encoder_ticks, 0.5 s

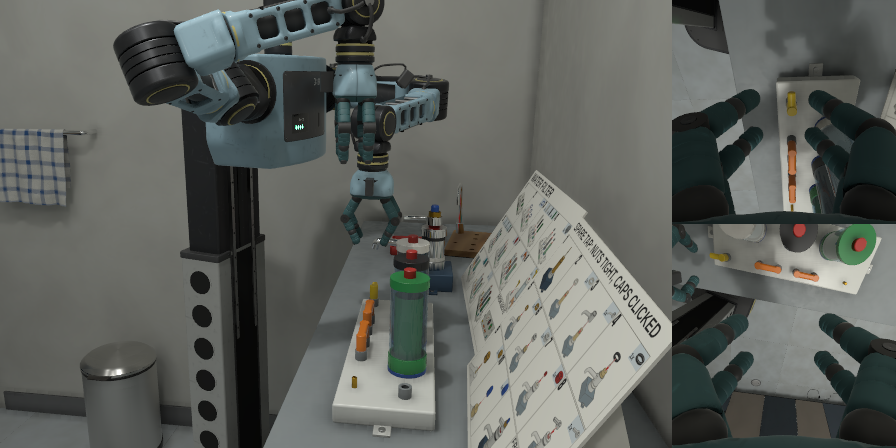R joints 130 79 -105 125 111 -106 111, 352 -304 349, -1 0 -100, 45 -89 0, 56, tips 19 -36 131, 19 36 131, -19 36 131, -19 -36 131. L joints 86 -6 -96 93 -93 86 112, 316 -117 161, -2 4 -100, 98 22 -1, 38, tips 18 27 131, 19 -27 131, -19 -27 131, -19 27 131. Torso joints 787. Base. Camera 698 -1167 464, -39 89 -24, 92 40 0
3529,2944,852,3471,3307,847,3315,56,19,-36,131,19,36,131,-19,36,131,-19,-36,131,3031,1978,951,3105,994,3030,3322,38,18,27,131,19,-27,131,-19,-27,131,-19,27,131,787,0,0,2048

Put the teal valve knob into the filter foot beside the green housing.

3529,2945,852,3471,3307,847,3314,57,19,-36,131,19,37,131,-19,36,131,-19,-37,131,3102,2257,1029,3319,1067,3098,3167,38,18,28,131,19,-27,131,-19,-27,131,-19,28,131,787,0,0,2048
